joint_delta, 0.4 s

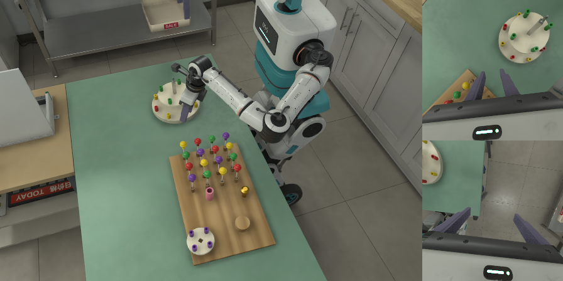R joints 113 79 -88 107 -78 112 -150, 370 -420 232, 0 0 -100, 0 -100 0, 128. L joints 84 42 -72 103 83 -90 21, 506 150 148, 20 -16 -97, -62 -78 1, 42. Torso joints 319. Base. Camera 676 1048 1148, -18 -59 -79, -96 29 0

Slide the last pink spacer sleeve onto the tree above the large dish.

L497543502529469481651500
